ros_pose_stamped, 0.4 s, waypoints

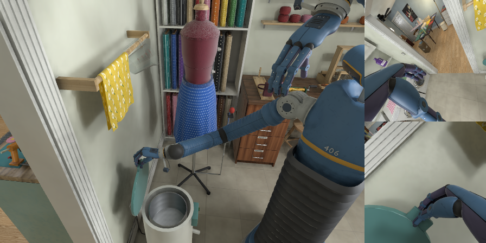R 712 -675 874, 43 -43 -79, 56 -56 61, 11, tips 15 20 144, 23 45 142, 6 47 141, -10 47 139. L 531 -82 1536, 0 0 -100, -100 0 0, 116, tips 15 27 139, 23 -111 142, 6 -111 142, -11 -111 137. Camera 1048 139 1755, -51 -64 -57, -79 62 0
right_pose: {position: {x: 0.7121, y: -0.6745, z: 0.8739}, orientation: {x: 0.874, y: 0.361, z: 0.125, w: 0.299}}
right_gripper: {position: 0.0115}
right_thumb: {thumb_x: 0.0146, thumb_y: 0.0199, thumb_z: 0.1444}
right_index: {index_x: 0.0226, index_y: 0.0454, index_z: 0.1421}
right_middle: {middle_x: 0.0062, middle_y: 0.0472, middle_z: 0.1414}
right_ring: {ring_x: -0.0103, ring_y: 0.0471, ring_z: 0.1389}
left_pose: {position: {x: 0.5309, y: -0.0821, z: 1.5355}, orientation: {x: 0.707, y: -0.707, z: -0.001, w: 0.000}}
left_gripper: {position: 0.1162}
left_thumb: {thumb_x: 0.0151, thumb_y: 0.0268, thumb_z: 0.1388}
left_index: {index_x: 0.0231, index_y: -0.1109, index_z: 0.1421}
left_middle: {middle_x: 0.0060, middle_y: -0.1108, middle_z: 0.1421}
left_ring: {ring_x: -0.0106, ring_y: -0.1115, ring_z: 0.1375}

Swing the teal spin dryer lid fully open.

right_pose: {position: {x: 0.7464, y: -0.7103, z: 0.8742}, orientation: {x: 0.884, y: 0.362, z: 0.112, w: 0.273}}
right_gripper: {position: 0.0000}
right_thumb: {thumb_x: 0.0148, thumb_y: 0.0264, thumb_z: 0.1444}
right_index: {index_x: 0.0216, index_y: 0.0416, index_z: 0.1402}
right_middle: {middle_x: 0.0061, middle_y: 0.0459, middle_z: 0.1408}
right_ring: {ring_x: -0.0103, ring_y: 0.0424, ring_z: 0.1361}
left_pose: {position: {x: 0.5304, y: -0.0821, z: 1.5358}, orientation: {x: 0.708, y: -0.707, z: -0.001, w: 0.000}}
